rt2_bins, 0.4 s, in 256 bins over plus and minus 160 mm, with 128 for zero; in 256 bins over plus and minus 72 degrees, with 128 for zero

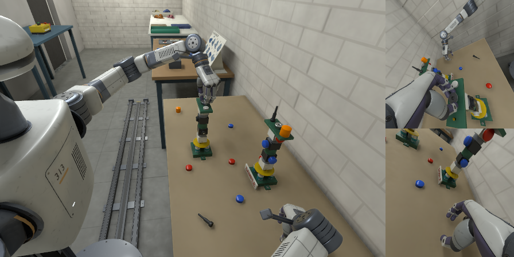R 706 -99 46, 0 0 -100, 50 86 0, 44, tips 15 17 124, 24 76 125, 6 76 126, -10 40 66, -22 39 60. L 535 348 283, 0 0 -100, -40 92 -1, 18, tips 16 -27 124, 25 -61 127, 6 -58 125, -10 -41 57, -22 -41 51. Base. Camera 354 -366 669, 15 80 -59, 99 -16 3

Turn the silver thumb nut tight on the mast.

0 128 128 128 128 128 128 139 128 128 128 128 128 128 128 128 128 128 128 128 128 128 128 128 128 132 128 128 128 196 128 148 134 131 111 133 129 118 132 129 128 128 128 128 129 128 128 128
